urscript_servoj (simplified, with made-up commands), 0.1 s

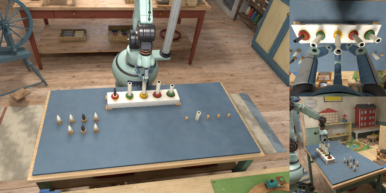R joints 4 -13 124 3 58 -65, 300 -15 182, 1 3 -100, 51 86 3, 16, tips 0 -15 146, 15 8 146, -14 8 146. Torso joints 162. Base. Camera 1191 -202 913, -71 16 -69, 16 99 6
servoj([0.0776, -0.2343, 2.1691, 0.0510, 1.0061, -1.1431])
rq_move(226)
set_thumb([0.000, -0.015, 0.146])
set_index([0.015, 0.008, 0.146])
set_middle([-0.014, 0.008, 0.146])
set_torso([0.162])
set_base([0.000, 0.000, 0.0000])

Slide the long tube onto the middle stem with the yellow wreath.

servoj([0.0774, -0.2256, 2.1794, 0.0516, 0.9878, -1.1527])
rq_move(252)
set_thumb([0.000, -0.013, 0.145])
set_index([0.011, 0.006, 0.144])
set_middle([-0.010, 0.007, 0.145])
